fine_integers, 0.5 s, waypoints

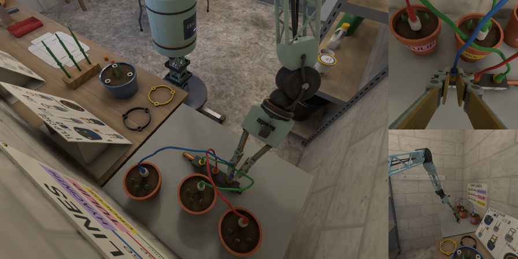R 782 -632 108, -5 -58 -81, -100 9 0, 13. Camera 793 -880 734, -31 42 -86, 82 58 -1
78179,-63162,10823,17705,-19362,5730,1337

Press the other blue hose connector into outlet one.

78166,-63232,9350,17707,-19365,5730,40
